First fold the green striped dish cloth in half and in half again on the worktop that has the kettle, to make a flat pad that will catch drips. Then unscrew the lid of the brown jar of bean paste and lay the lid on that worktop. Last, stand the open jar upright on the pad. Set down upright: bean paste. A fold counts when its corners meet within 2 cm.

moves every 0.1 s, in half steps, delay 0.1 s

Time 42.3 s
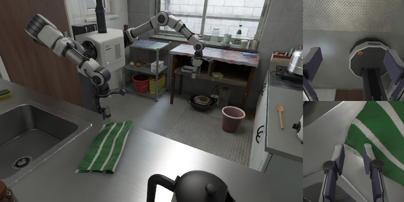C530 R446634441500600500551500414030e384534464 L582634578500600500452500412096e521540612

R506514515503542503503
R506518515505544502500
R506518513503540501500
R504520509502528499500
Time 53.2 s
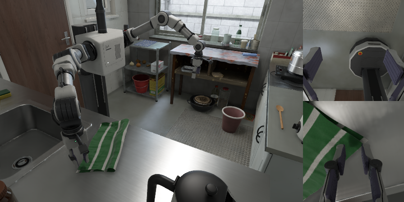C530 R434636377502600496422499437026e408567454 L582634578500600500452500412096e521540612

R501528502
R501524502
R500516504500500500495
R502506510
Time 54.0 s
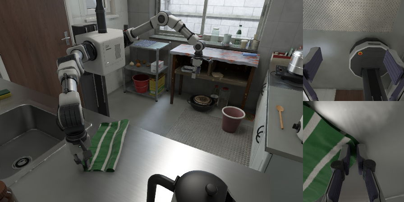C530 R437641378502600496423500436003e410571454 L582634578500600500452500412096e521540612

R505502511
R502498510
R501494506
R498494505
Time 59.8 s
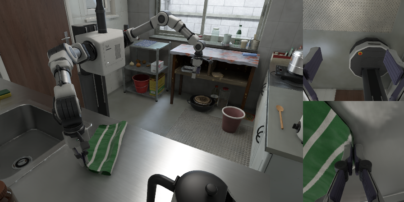C530 R437636377508599490423500436002e403561454 L582634578500600500452500412096e521540612

hold
hold
hold
R498476505502504504500
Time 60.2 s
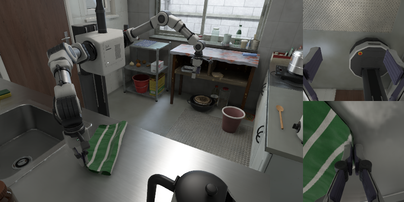C530 R437635378508599489423499436002e403560454 L582634578500600500452500412096e521540612

R501450508503504507500
R513428520507494510500
R529420536511478510500
R544422551510462509500
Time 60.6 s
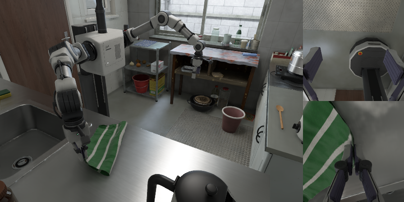C530 R439625379503600493425498434002e408557456 L582634578500600500452500412096e521540612

R553430562507450506500
R556436567503444501500
R554444568500442500500
R546472571497430499500
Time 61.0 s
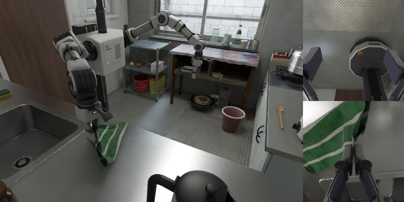C530 R450611391501600497452498412002e409544462 L582634578500600500452500412096e521540612

R540504576496416500500
R533532581494408501500
R527544582494404501500
R514544583494404501500
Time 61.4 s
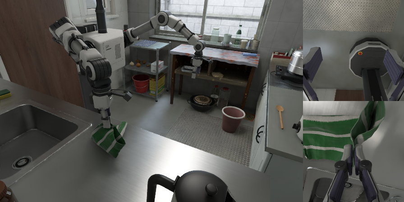C530 R458614406503600494510494401002e405534466 L582634578500600500452500412096e521540612

R497536582492410501500
R465524581492422501500
R436514578492430501500
R425512574494442501500
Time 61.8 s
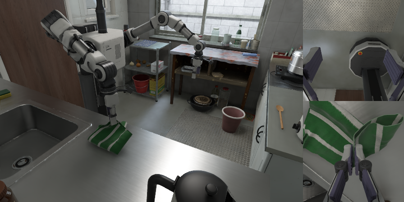C530 R455621422506599490566489425002e389531467 L582634578500600500452500412096e521540612

R427520569494458501500
R448542551497494497500
R469562535499528494500
R485562520502540495500
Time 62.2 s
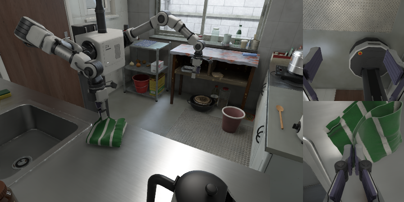C530 R443627434511599487578484440002e368542462 L581634579500600500452500412096e521540612

R490544513502534495500
R492522508501522497500
hold
hold
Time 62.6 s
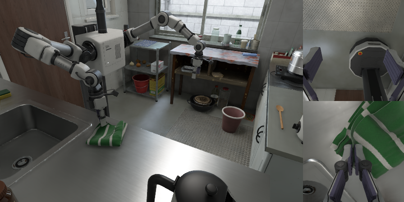C530 R441636436511599486563483425002e367546461 L582634578500600500452500412096e521540612

hold
hold
hold
hold
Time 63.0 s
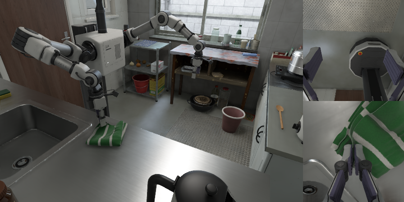C530 R441635436510599486563483424002e367546461 L582634578500600500452500412096e521540612

R498498501
hold
R498498501
hold
hold
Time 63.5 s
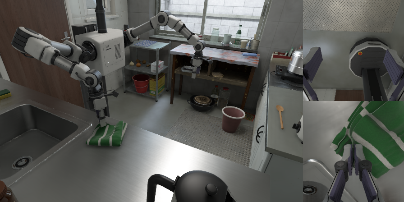C530 R441636435510599486563483425002e367546461 L582634578500600500452500412096e521540612

hold
R499494507
R497492514
R497492519
R495496519
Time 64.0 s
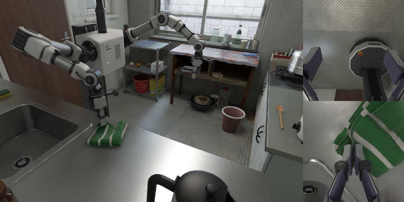C530 R441635437511598486563483425002e366546461 L582634578500600500452500412096e521540612

R497506514
R497518508
R497520503
R498514501499500498526
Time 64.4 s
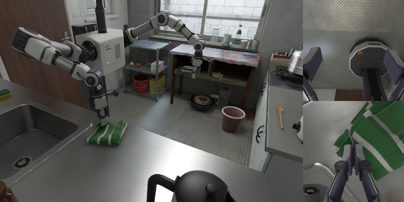C530 R441638439510599486563483425002e367547460 L582634578500600500452500412096e521540612

R506502493
R512494488500500500500
R510478489
R507464495
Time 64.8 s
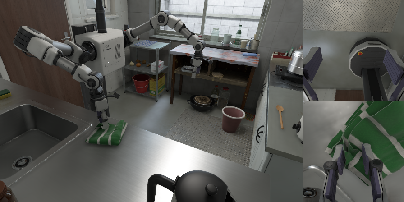C530 R443637436510599486563483425028e371544461 L582634578500600500452500412096e521540612

R503456497
R501458497
R500474500
hold
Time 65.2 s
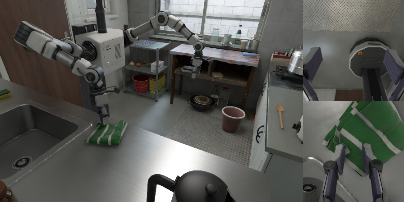C530 R444630435511598486563483425028e370541463 L581634578500600500452500412096e521540612

R499498503
hold
hold
R499502498507504506500
R502506490514508511496
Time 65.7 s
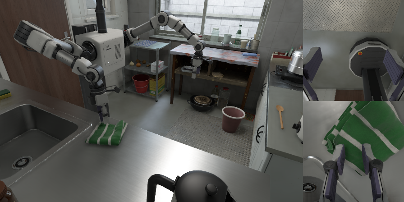C530 R444630435510599487563483424028e372540463 L582634578500600500452500412096e521540612

R507508486520510515500
R507508491519510514500
R504504494
R500498500503502503500
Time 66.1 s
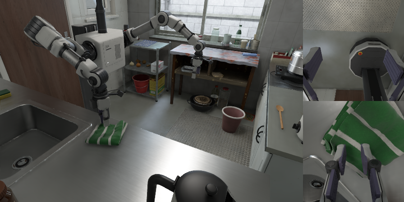C530 R446632432500600499559499419024e385536463 L582634578500600500452500412096e521540612

hold
hold
hold
hold
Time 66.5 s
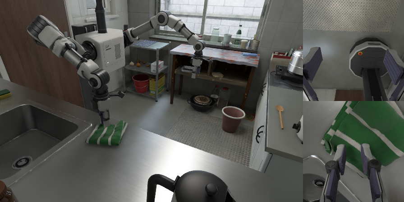C530 R445632432499600500558500419024e386536463 L581634578500600500452500412096e521540612

hold
R497498503
hold
hold
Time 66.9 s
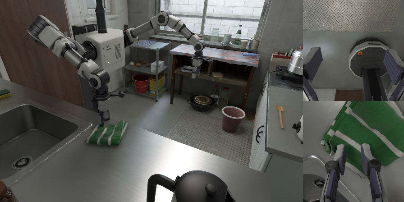C530 R446632432499600500558500419024e386536463 L582634578500600500452500412096e521540612

R482498519500508500500
R466500532500516500500
R462504538499518498500
R466510532499514498500
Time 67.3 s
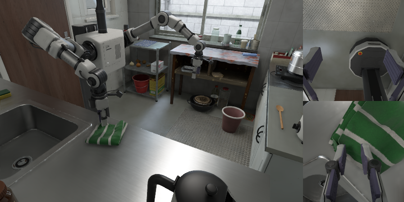C530 R441633437500600500551500414024e376539462 L582634578500600500452500412096e521540612

R481516517500508500500
R498516501501502502490
R509510490
R512504482501500502500
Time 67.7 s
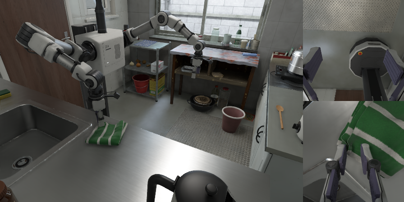C530 R439636438500600500548500413014e375541461 L582634578500600500452500412096e521540612

R507502482506500504500
R505504487512500508500
R505508491517500510500
R505512496520500511500
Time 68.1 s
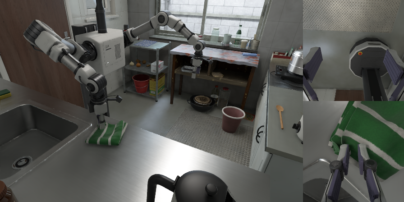C530 R441638434495600508548510413014e386540461 L581634578500600500452500412096e521540612

R502514499514500507500
R499514503506500504500
R497508503
hold
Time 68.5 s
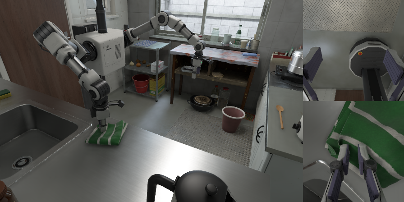C530 R441640433491598515548517414014e392541461 L582634578500600500452500412096e521540612

hold
hold
R496502506497500499504
R495500509494500496509
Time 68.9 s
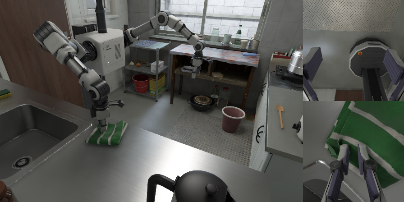C530 R441640434491599514548517414017e391541461 L582634578500600500452500412096e521540612

R495500509
R494502507497500497503
R496500506501500502500
R496500506506500504504
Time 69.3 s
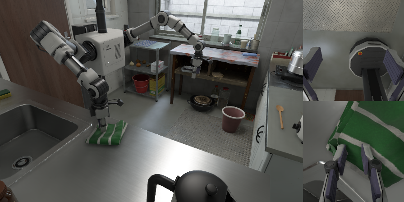C530 R441640435493599512548514413026e389540461 L582634578500600500452500412096e521540612

R496498506509500505500
R496498506509500505505
R496498506509500505500
R494500507506500504505
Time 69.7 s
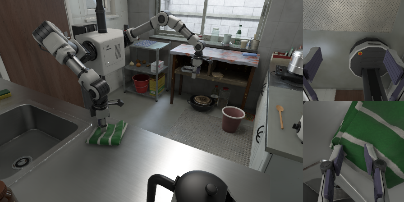C530 R441640435489598518547521414036e392541461 L582634578500600500452500412096e521540612

R493500509500500500500
R493502509495500498504
R492502512491500495500
R494504511488500492503
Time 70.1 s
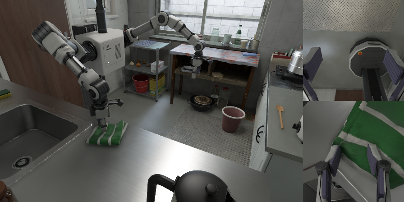C530 R440640436491598516548518414045e388541461 L582634578500600500452500412096e521540612

R494506511485500491500
R493506509483500492503
R493508509483500490500
R495506509483500490500
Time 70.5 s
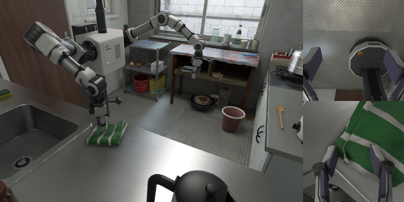C530 R439641438497600504549505413052e379542460 L582634579500600500452500412096e521540612

hold
hold
R500494504
R500482504500500500494
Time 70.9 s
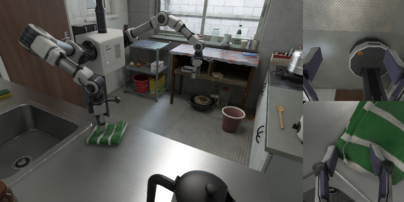C530 R439641438500600500549500413052e376543460 L582634578500600500452500412096e521540612

R499466503
R498454501500500500477
R505458491
R513470479500500500489
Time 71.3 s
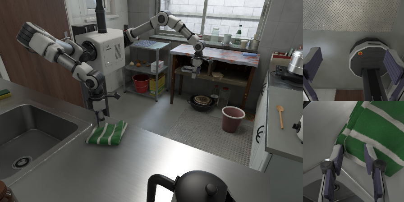C530 R439634437500600500549500413028e374540462 L581634578500600500452500412096e521540612

R515484474
R512494477
R506498489
hold
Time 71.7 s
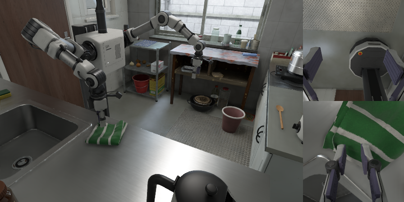C530 R442632432500600500549500413024e380538462 L582634578500600500452500412096e521540612

hold
hold
R499498503
R498500501501500502496
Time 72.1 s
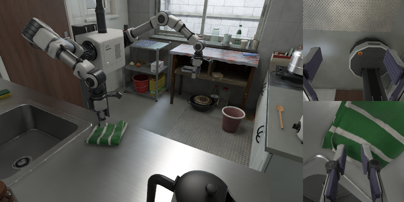C530 R442632433500600500549500413024e380538462 L582634578500600500452500412096e521540612

R497504499507500506500
R497510497515502509493
R497518497520500511500
R497522497519500509500
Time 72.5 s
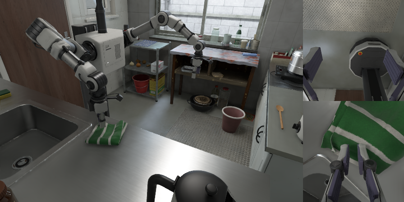C530 R442634431494599509548511413014e387538462 L582634578500600500452500412096e521540612

R498526501511500506500
R497524503
R497520503
R496510506499500498507
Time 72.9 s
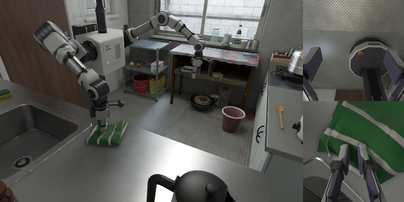C530 R442640431491599515548517414014e392541461 L582634578500600500452500412096e521540612

R495502509495500498500
R493500509495500498512
R495500509500500500500
R497500508505500502505
